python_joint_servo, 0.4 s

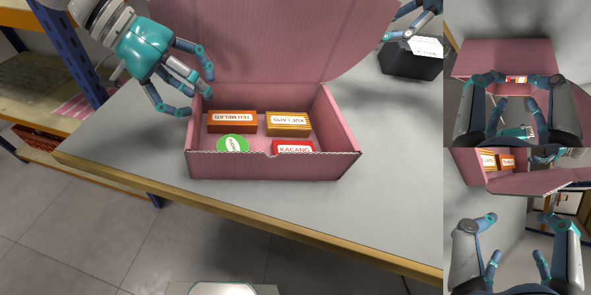R joints 51 53 -53 62 137 -60 -41, 573 -252 961, 19 86 -48, 77 18 62, 86, tips 0 -50 123, 49 0 123, 0 49 123, -50 0 123. L joints 60 45 -78 97 96 -37 -84, 433 50 884, 1 -68 -74, 70 53 -47, 50, tips 0 30 122, 32 0 122, 0 -33 123, -34 0 123. Torso joints 502. Base. Head 1 51. Camera 151 2 1090, 63 1 -78, 2 -100 0
right.servo_j([0.884, 0.926, -0.928, 1.087, 2.395, -1.055, -0.716])
right.gripper.move(0.086)
right.move_thumb(0.000, -0.050, 0.123)
right.move_index(0.049, 0.000, 0.123)
right.move_middle(0.000, 0.049, 0.123)
right.move_ring(-0.050, 0.000, 0.123)
left.servo_j([1.052, 0.777, -1.367, 1.692, 1.673, -0.646, -1.464])
left.gripper.move(0.050)
left.move_thumb(0.000, 0.030, 0.122)
left.move_index(0.032, 0.000, 0.122)
left.move_middle(0.000, -0.033, 0.123)
left.move_ring(-0.034, 0.000, 0.123)
torso.move(0.502)
base.move(0.000, 0.000, 0.000)
head.move(0.024, 0.889)

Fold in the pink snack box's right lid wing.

right.servo_j([0.909, 1.108, -1.016, 1.368, 2.255, -0.986, -0.500])
right.move_index(0.050, 0.000, 0.123)
right.move_middle(0.000, 0.050, 0.123)
left.servo_j([1.037, 0.749, -1.370, 1.655, 1.680, -0.643, -1.485])
left.gripper.move(0.059)
left.move_thumb(0.000, 0.039, 0.125)
left.move_index(0.035, 0.000, 0.125)
left.move_middle(0.000, -0.034, 0.124)
